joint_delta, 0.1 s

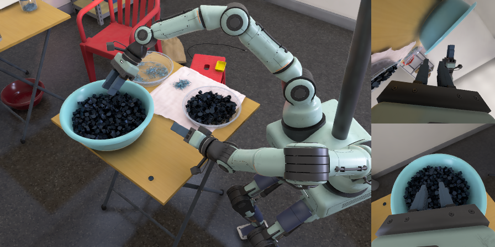R joints 24 24 4 69 27 36 117, 545 -392 183, 71 19 -68, 26 -96 0, 30. L joints -3 41 26 120 139 42 106, 361 -177 129, 45 -88 -14, 55 15 82, 24. Torso joints 179. Camera 588 573 975, -22 -65 -72, -95 32 0

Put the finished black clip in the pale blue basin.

R497495496495496509507500
